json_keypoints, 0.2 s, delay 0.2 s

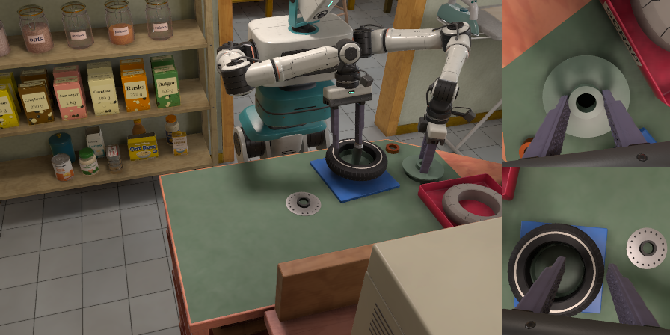R 470 -10 154, 26 1 -96, 2 -100 0, 61. L 499 256 35, 0 0 -100, 89 -46 0, 48. Base. Camera 1494 -623 965, -75 24 -62, 29 96 1
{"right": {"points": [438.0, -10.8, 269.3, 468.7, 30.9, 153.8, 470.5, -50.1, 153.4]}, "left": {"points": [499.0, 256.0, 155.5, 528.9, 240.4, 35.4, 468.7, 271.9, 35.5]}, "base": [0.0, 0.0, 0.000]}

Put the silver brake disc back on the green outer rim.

{"right": {"points": [491.3, -104.0, 251.5, 502.9, -61.6, 132.7, 514.9, -141.7, 132.9]}, "left": {"points": [499.5, 255.2, 193.0, 524.3, 241.0, 72.9, 474.1, 269.7, 73.1]}}
